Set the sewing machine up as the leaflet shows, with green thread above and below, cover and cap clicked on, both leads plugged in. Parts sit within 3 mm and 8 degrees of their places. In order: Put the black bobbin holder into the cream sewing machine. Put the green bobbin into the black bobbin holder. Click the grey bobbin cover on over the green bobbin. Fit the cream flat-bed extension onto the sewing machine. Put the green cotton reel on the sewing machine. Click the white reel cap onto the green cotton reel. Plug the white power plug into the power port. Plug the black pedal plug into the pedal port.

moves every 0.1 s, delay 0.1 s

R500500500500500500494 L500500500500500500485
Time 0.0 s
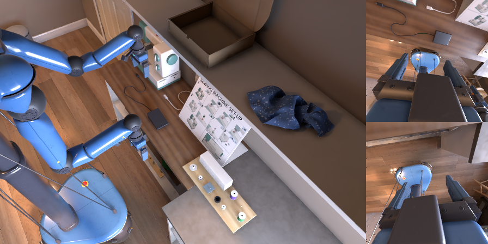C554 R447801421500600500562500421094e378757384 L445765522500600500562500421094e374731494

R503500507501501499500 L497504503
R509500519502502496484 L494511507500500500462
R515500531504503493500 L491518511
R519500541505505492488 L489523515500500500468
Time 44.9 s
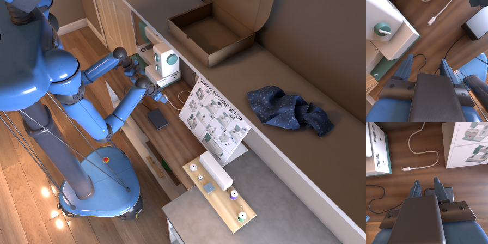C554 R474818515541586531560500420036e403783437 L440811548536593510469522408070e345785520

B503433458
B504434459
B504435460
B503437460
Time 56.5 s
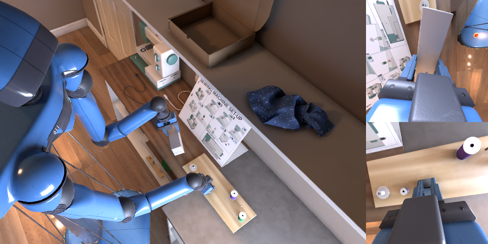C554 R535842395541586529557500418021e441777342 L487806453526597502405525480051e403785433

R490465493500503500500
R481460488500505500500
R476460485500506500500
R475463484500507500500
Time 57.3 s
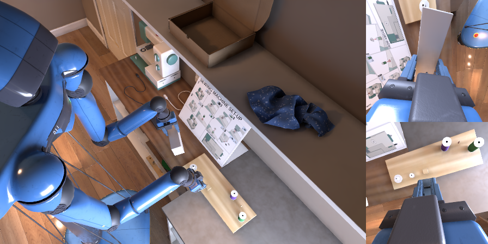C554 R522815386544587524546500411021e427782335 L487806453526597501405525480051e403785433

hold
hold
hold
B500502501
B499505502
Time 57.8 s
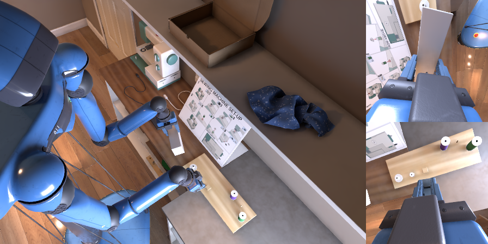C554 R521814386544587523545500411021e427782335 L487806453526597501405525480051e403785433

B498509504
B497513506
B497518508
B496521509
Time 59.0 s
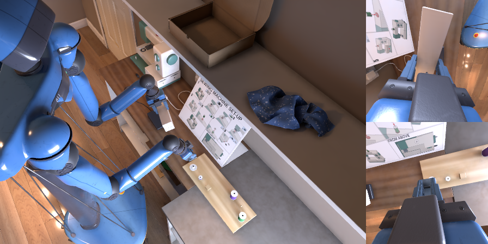C554 R511814429542587527554501416021e422782369 L470806492525597504408525471051e389785464

B491547521
B490549522
B490551523
B490552524
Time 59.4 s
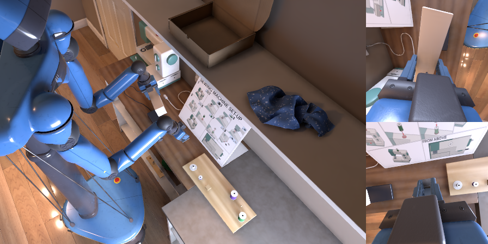C554 R502814457540587530559501419021e417782392 L457806518525597506410525465051e377785485

B490553524
B489554525
B489555525
B489555525
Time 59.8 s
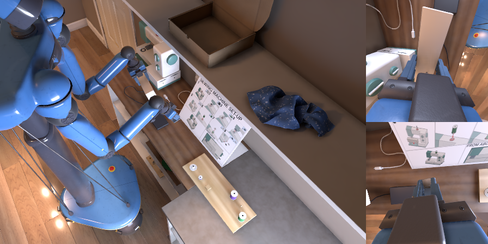C554 R489814489538587533565500424021e409782417 L440806546524597507413525458051e363785507

B489555525
B489555525
B489555525
B489554524
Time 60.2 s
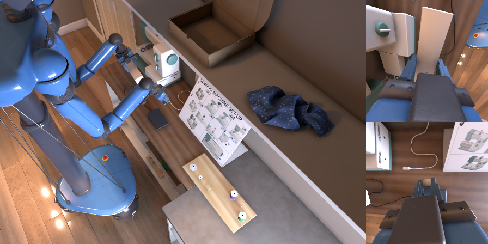C554 R473814521535587536571500429021e399782443 L420806574524597509416525452051e346785529

B489553524
B490552524
B490550523
B490548521
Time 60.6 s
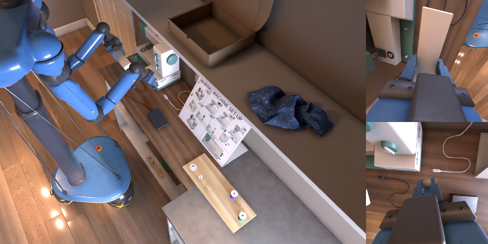C554 R455814550532587538576500435021e387782467 L398806600523597511420525445051e328785549

B491547521
B492544520
B492542519
B492539518
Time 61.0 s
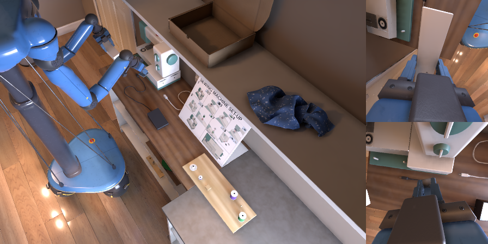C554 R440814572530587540580500439021e376782488 L380806618522597512423525441051e311785565

B493537517
B494533515
B494530513
R501500499 B495527512
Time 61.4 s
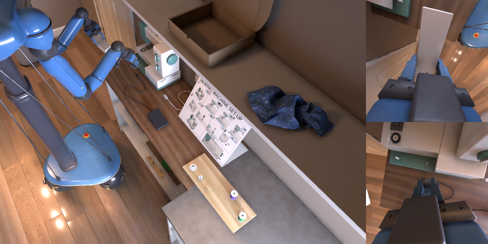C554 R423814594528587542583500444021e365782503 L360806636522597514427525436051e297785577

B496524511
B496520509
B497516507
B498512506
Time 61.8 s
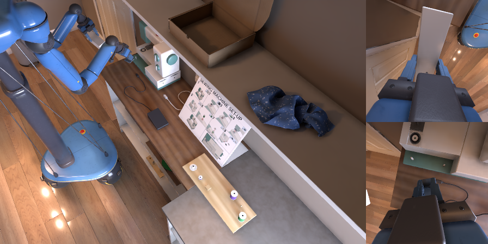C554 R413814605526587543585500447021e358782513 L349806645521597514429525434051e287785585

B499508504
B499504502
hold
hold
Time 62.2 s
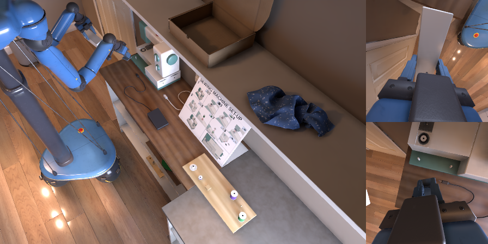C554 R409814610526587543585500448021e356782517 L345806649521597515430525433051e284785587

R506501508500503500500
R513502518500507500500
R520503528500510500500
R524504534500512500500
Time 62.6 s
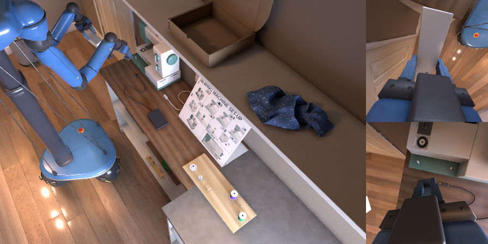C554 R412815613528587542583500444021e358781521 L345806648521597515430525433051e284785587

R526504536500513500500
R527504536500513500500
R526504535500513500500
R524503532500512499500
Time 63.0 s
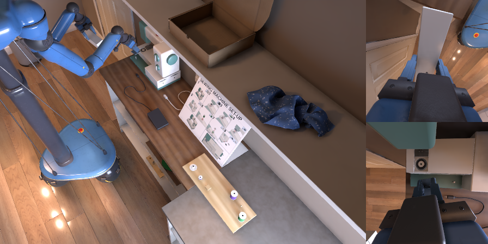C554 R422817627534587536572500431021e366773537 L345806649521597515430525433051e284785587

R519502526500509499500
R513501519501507500500
R507500509501504500500
hold
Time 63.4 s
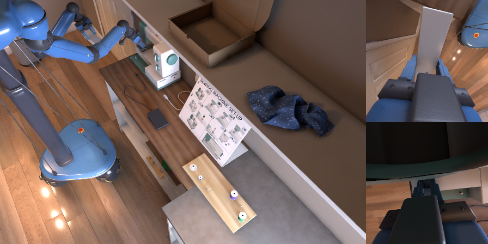C554 R431818640540587530560500420021e372762552 L345806649521597515430525433051e284785587

hold
hold
R499507501500501500500
R499513502
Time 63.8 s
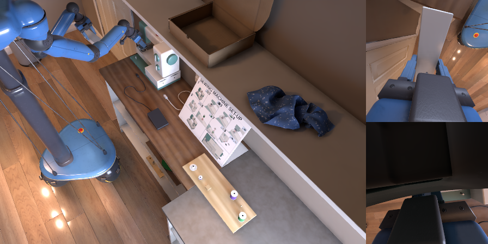C554 R432818641541586530558500419021e373761553 L345806648521597515430525433051e284785587

R499512502
R499508501
R499505499
R500501499
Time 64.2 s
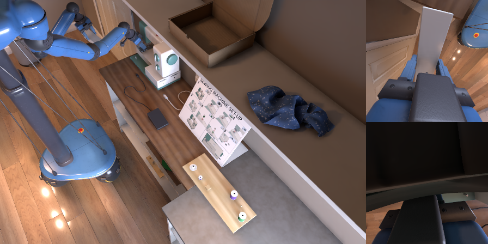C554 R432823642541587529558500418021e373760554 L345806649521597515430525433051e284785587

hold
hold
hold
R500501500
R500503500
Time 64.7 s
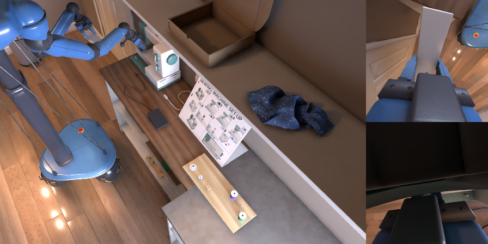C554 R432824642541587529558500418021e373760554 L345806649521597515430525433051e284785587

R500504500
hold
hold
R499501499
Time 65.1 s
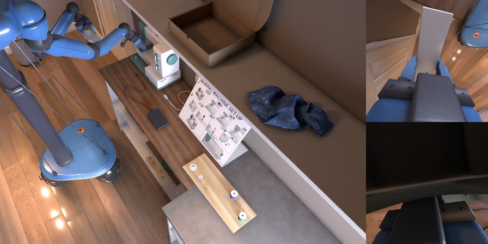C554 R432825642541586529558500418021e373759554 L345806649521597515430525433051e284785587

R499500499499500500500
R499500499
hold
hold
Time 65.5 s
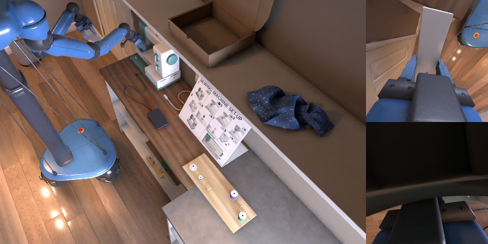C554 R432825642541586529558500418021e373759555 L345806649521597515430525433051e284785587

R499504499
R499507499
R499511499
R499514499
R499515499
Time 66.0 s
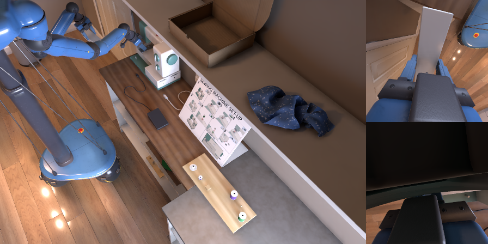C554 R432825642542586529558500418021e374758555 L344805648521597515430526433051e284784587

R499514498
R499509498
R499504498
R499500498
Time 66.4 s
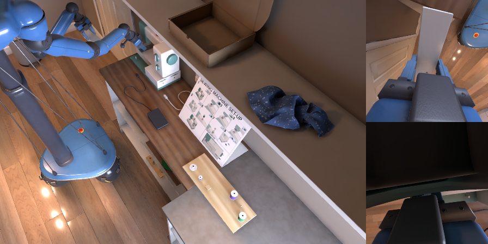C554 R432826642542586529558500418021e373759555 L344806648521597515430526433051e284785587

R499495499
hold
R499494499
hold
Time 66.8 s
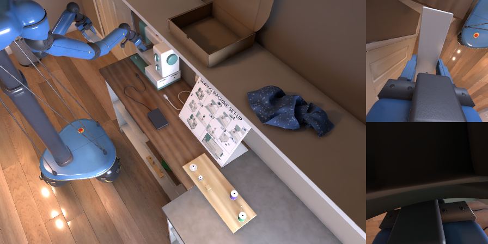C554 R432826642541587529558500418021e373759555 L345806649521597515430525433051e284785587

hold
R499497499
R499499499500500500511
hold
R499500499
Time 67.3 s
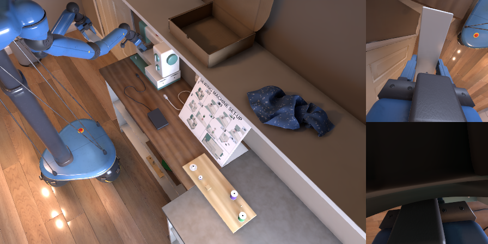C554 R432826642541586529558500418022e373759555 L345806649521597515430525433051e284784587

hold
hold
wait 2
R496489497 L511502494499501501500
R490478494 L524504487499502502500
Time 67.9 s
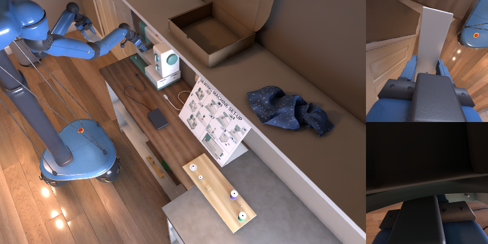C554 R432826642541587529558500418032e373759555 L345806649521597515430525433051e284785587

R483478488 L535506480498503503500
R478483481 L541507476497503504500
R484489470501500499500 L544508475497503505500
R494494460501500498503 L545508474497503504500
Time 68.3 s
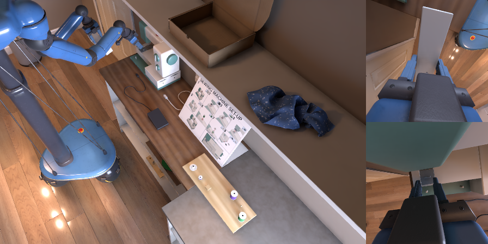C554 R425817637541587529558500418032e368767547 L359809641516598511427520435051e290784591

R506499454501500498500 L546508474497503504500
R515501452502500498505 L546508475497504504500
R518503451502500498500 L546508475497504504500
R519503451501500497500 L545508475497503504500
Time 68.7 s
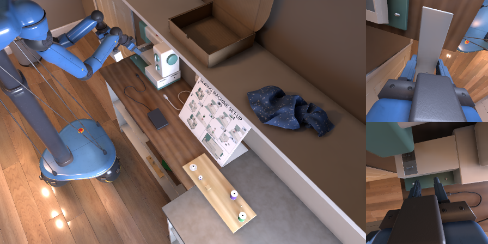C554 R425815621543585531558500419035e363777530 L377812631510599507423512438051e305781596

R518502451501500497500 L545508476497503504500
R518501451502500497503 L545508478497503503500
R518502451502499497500 L544507485497503502500
R518502451501499497500 L542506494498502502500
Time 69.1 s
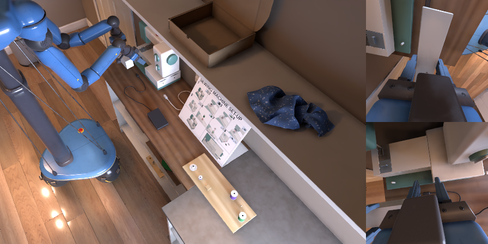C554 R435817596546582534558500419040e359782515 L399817619503600502419503442051e322775597

R517502452501500498500 L539506502499501501500
R517502453502500498503 L535505507
R518502452502500497500 L530504510
R518502452501500497500 L523502511
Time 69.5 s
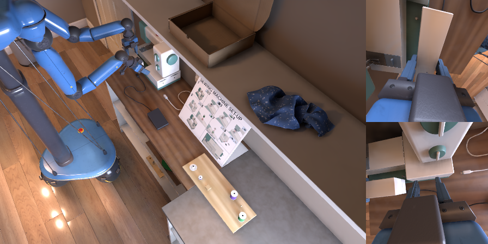C554 R442817577548580536559501420043e353784504 L415820618500600500418500443051e339764600

R519503452501500497500 L512501507
R521504453502500497503
R525506456502500497500 L500499501
R528508458501500497500
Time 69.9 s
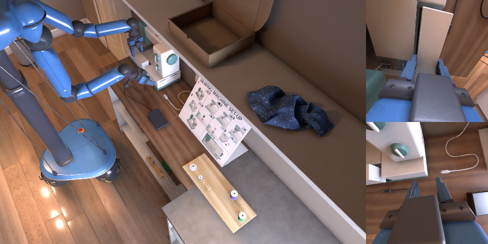C554 R450819556551577539560500420046e348784499 L423822622500600500418500443051e345758602

R532510461501500497500
R535512464502500497504
R536514468
R536514472501500498500
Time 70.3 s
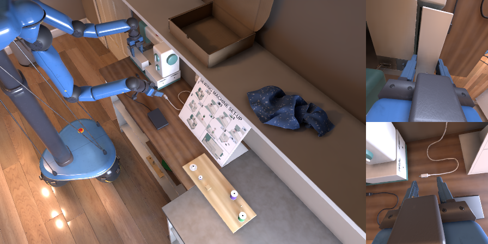C554 R466824536554573542561500421050e355784500 L423821622501600500418500443051e345758602

R530512479501500498500
R522509486
R511504494
hold
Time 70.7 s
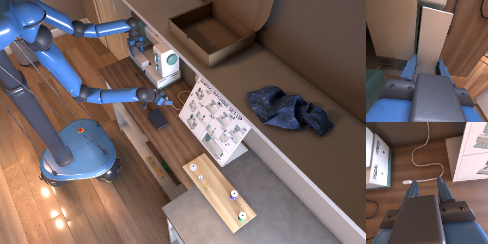C554 R479829527556571544561501421050e367782499 L423822622501600500418500443051e345758602

hold
R499499500
hold
hold
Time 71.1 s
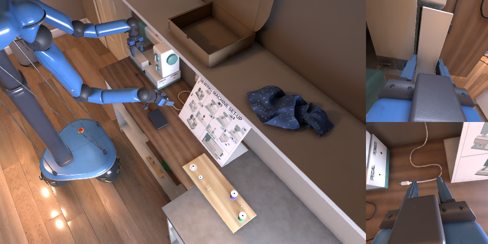C554 R480829526556571543561500421050e367782499 L423822622501600500418500443051e345758602

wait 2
L506501499
L511504499
L509507499
L504509499500500500500
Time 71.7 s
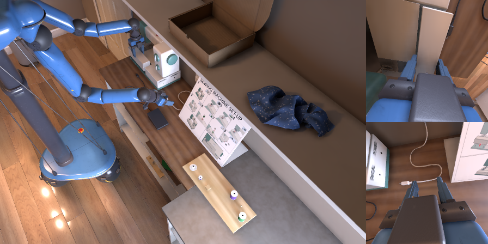C554 R480829526556571543561500421050e367782499 L425823622500600500418500443051e348755602

L501509500
L499508500
L499504500
hold
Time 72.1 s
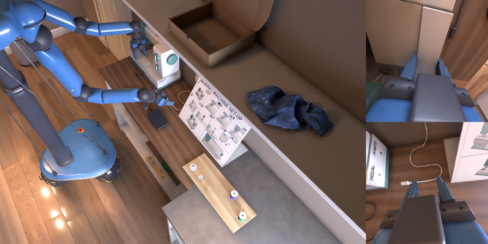C554 R480829526556571543561500421050e367782499 L426827621500600499418500443051e350752603

hold
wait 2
L500500500
hold
hold
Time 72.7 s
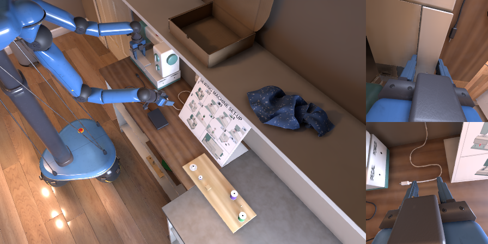C554 R480829526556571543561500421050e367782499 L426827621500600500418500443051e350752603

L500500501500500500511
hold
L500500500
hold
hold
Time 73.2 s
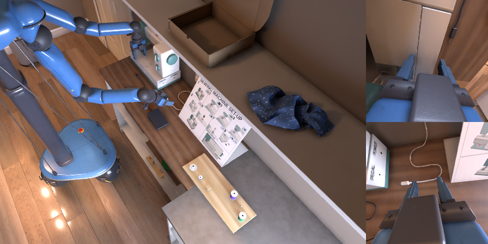C554 R480829526556571543561500421050e367782499 L427827622501600500418500443062e350752603

hold
L497488498
L492477495
L483477489
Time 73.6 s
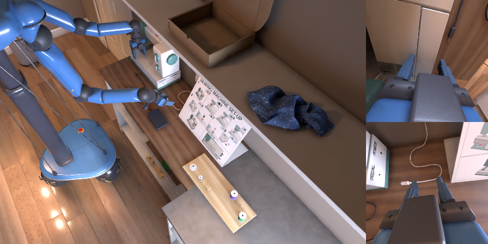C554 R480829526556571543561500421050e367782499 L426825621501600500418500443062e349754602

R499499500 L475481483
L473486478499497499500
L476490476499494497496
L489496478499490495500
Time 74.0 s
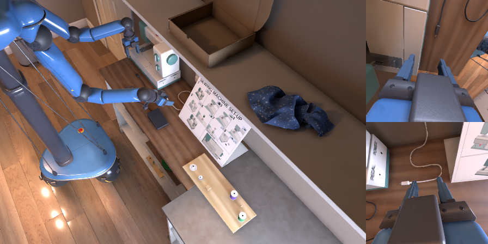C554 R480829527556571543561500421050e367782499 L416816613503600499420502441062e338765598

L503500482498486493494
L510503484497484491500
L511503485498484491497
L510503486498484491500
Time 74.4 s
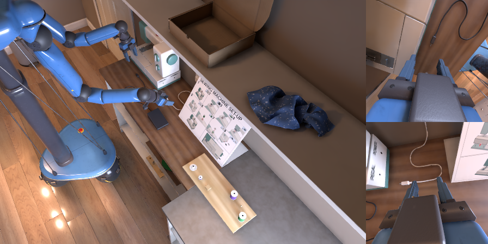C554 R480829527556571543561500421050e367782499 L417816605515599498435509425053e331770594

L510501486498485490500
L509502486498485491500
L510502486498484491495
L510503486498484491500
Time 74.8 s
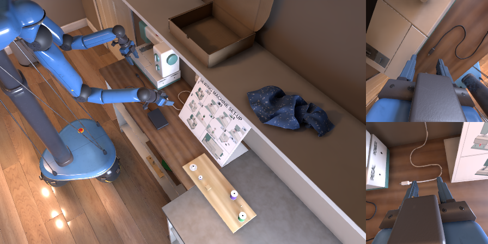C554 R480829527556571543561500421050e367782499 L422817599528596501456514411048e327773591

L511502486498484490500
L511501486498484490500
L509501486498485491495
L509501487498485491500
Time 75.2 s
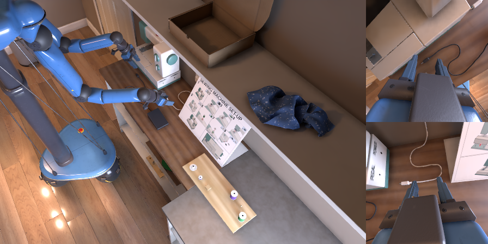C554 R480829527556571543561500421050e367782499 L426818593541591507482516403043e323775587

L510502487498484490500
L510502487498484490500
L509502487499485491495
L509501487499485491500
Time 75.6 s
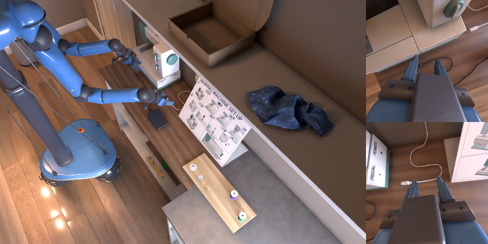C554 R480829527556571543561500421050e367782499 L431819587551585516508514401038e321776584

L509501487498484490500
L509501487498484490500
L509501487498484491495
L509501488498485491500
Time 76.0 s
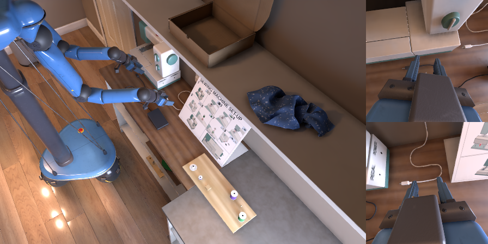C554 R480829527556571543561500421050e367782499 L435820581557577527533508406033e322775580

L508501489498486491500
L506501490498488493500
L504501493499491495500
L502500497499495497500
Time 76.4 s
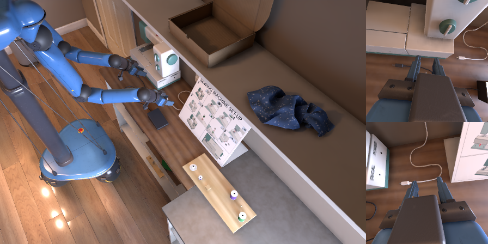C554 R480829526556571543561500421050e367782499 L438820577560571537551501414033e325773575

L500500499
L500499500500500500500
hold
hold
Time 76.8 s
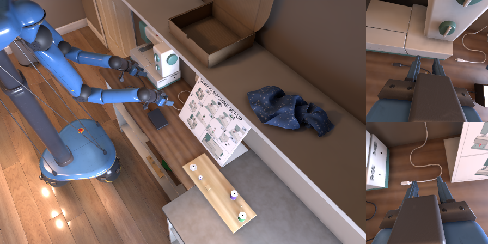C554 R480829527556571543561500421050e367782499 L439820576560571538554500416033e326773574

B500498500
B500493499
B500487497
B500482496
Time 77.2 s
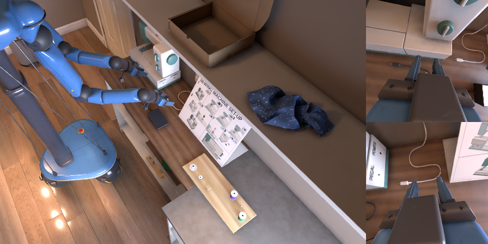C554 R480829526556571543561500421050e368782498 L439820575560571538554500416033e327773573

B501477495
B501472494
B501468493
B501464492
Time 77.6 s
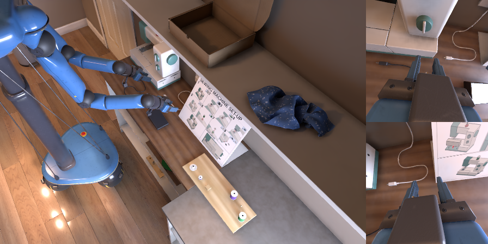C554 R486829515556571542559500420050e373782489 L446820565560571537552500415033e334773565

L500500499 B501460491
B500456490
B500453489
B501450489
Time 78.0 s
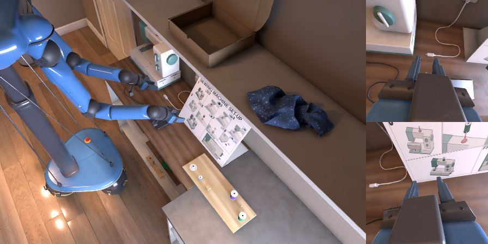C554 R497829493558571540557500418050e383782472 L459820544561571535550500413033e345773550

B501448489
B501446488
B501444487
B501443488
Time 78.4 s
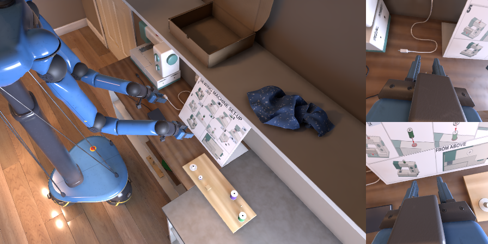C554 R510829466559571538554500416050e394782451 L473820519563571533546500411033e359773529

B501443488
B501443487
R500499500500500499500 B501443487
B501444488
